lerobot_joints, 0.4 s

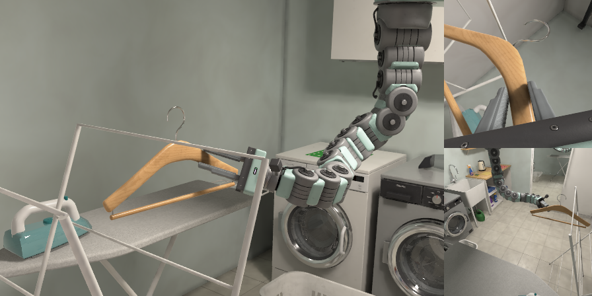R joints -83 1 26 19 -53 -28 33, 708 234 1217, 94 -20 26, -32 -37 87, 33. Torso joints 554. Base. Camera 780 1461 1498, -9 -97 -20, -100 9 1
{"j1.pos": -83.1, "j2.pos": 0.7, "j3.pos": 26.4, "j4.pos": 18.9, "j5.pos": -52.7, "j6.pos": -28.5, "j7.pos": 33.4, "grip.pos": 30, "t1.pos": 554.0, "forward.pos": 0.0, "left.pos": 0.0, "turn_left.pos": 0.0}

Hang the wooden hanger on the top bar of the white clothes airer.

{"j1.pos": -87.1, "j2.pos": 2.1, "j3.pos": 26.0, "j4.pos": 16.4, "j5.pos": -56.2, "j6.pos": -27.5, "j7.pos": 35.3, "grip.pos": 0, "t1.pos": 554.1, "forward.pos": 0.1, "left.pos": -0.2, "turn_left.pos": 0.0}
